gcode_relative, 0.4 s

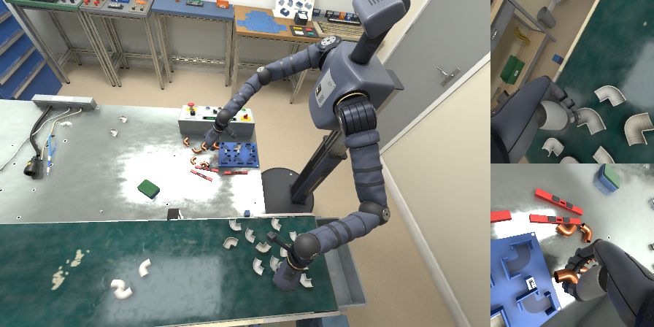R 578 12 60, -13 -27 -95, 74 61 -27, 16, tips 15 31 124, 23 62 125, 7 63 125, -10 41 60, -22 40 54. L 285 666 196, -11 -20 -97, -39 -90 22, 0, tips 16 -41 125, 16 -54 126, 7 -44 69, -10 -41 61, -22 -40 55. Base. Camera 506 752 1011, -9 -56 -83, -99 -2 13

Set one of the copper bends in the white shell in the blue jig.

T1 G91 G1 X-46.2 Y-20.1 Z6.3 A0.4 B11.1 C30.5 S1.4
